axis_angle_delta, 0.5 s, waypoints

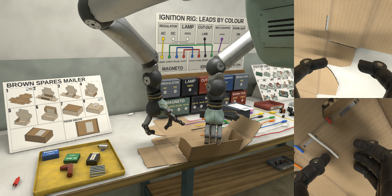R 430 -73 19, 0 0 -100, -77 64 0, 39, tips 0 -31 144, 23 26 145, 0 26 145, -23 25 145. L 519 132 61, 1 -16 -99, -4 99 -16, 46, tips 0 32 129, 23 -102 129, 0 -31 131, -23 -101 131. Base. Camera -200 496 416, 89 -38 -25, -39 -92 -1

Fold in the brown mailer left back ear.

right position: -0.2 -0.1 -1.5; rotation: -0.21 0.56 -0.80 0.6; gripper: 4.3; thumb: 0.0 -0.1 0.1; index: 0.0 0.4 0.2; middle: 0.0 0.4 0.2; ring: 0.0 0.4 0.2
left position: 3.0 0.6 -5.3; rotation: 1.00 -0.04 0.08 3.1; gripper: 4.6; thumb: 0.0 0.0 0.0; index: 0.0 0.0 0.0; middle: 0.0 -0.1 0.0; ring: 0.0 -0.3 -0.3
base: 0.0 0.0 0.0
